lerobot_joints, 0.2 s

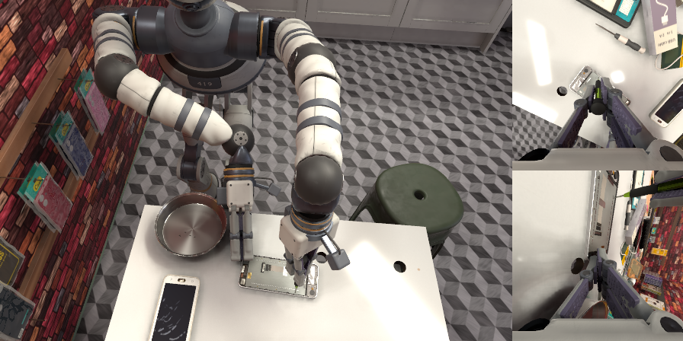R joints 138 -16 65 74 54 64 10, 579 156 23, 82 11 -55, 55 8 83, 0. L joints 151 10 19 33 -23 -79 -143, 631 269 89, 18 1 -98, 58 -81 9, 11. Torso joints 308. Camera 891 196 745, -59 -3 -81, -8 100 2
{"right_j1.pos": 137.6, "right_j2.pos": -15.8, "right_j3.pos": 65.1, "right_j4.pos": 73.8, "right_j5.pos": 53.9, "right_j6.pos": 64.2, "right_j7.pos": 10.2, "right_grip.pos": 0, "left_j1.pos": 150.6, "left_j2.pos": 10.4, "left_j3.pos": 19.3, "left_j4.pos": 33.1, "left_j5.pos": -22.7, "left_j6.pos": -79.2, "left_j7.pos": -142.5, "left_grip.pos": 9, "t1.pos": 308.0}

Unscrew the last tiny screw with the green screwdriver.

{"right_j1.pos": 137.2, "right_j2.pos": -15.9, "right_j3.pos": 65.1, "right_j4.pos": 73.3, "right_j5.pos": 54.4, "right_j6.pos": 64.0, "right_j7.pos": 9.7, "right_grip.pos": 0, "left_j1.pos": 149.6, "left_j2.pos": 8.8, "left_j3.pos": 15.4, "left_j4.pos": 31.1, "left_j5.pos": -18.8, "left_j6.pos": -79.8, "left_j7.pos": -114.9, "left_grip.pos": 0, "t1.pos": 307.6}
